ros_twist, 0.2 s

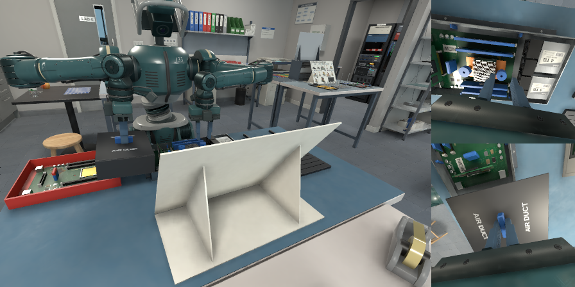R 441 -211 142, 0 -7 -100, 100 0 0, 11. L 395 71 88, 0 0 -100, 12 99 0, 33. Base. Camera 1068 -214 419, -80 40 -44, 43 90 5

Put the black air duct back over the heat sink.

right_twist: {linear: {x: -0.096, y: 0.196, z: 0.016}, angular: {x: 0.00, y: 0.00, z: 0.00}}
right_gripper: {position: 0.000}
left_twist: {linear: {x: -0.036, y: 0.124, z: 0.102}, angular: {x: 0.00, y: -0.01, z: 0.09}}
left_gripper: {position: 0.033}
cmd_vel: {linear: {x: 0.000, y: 0.000}, angular: {z: 0.00}}
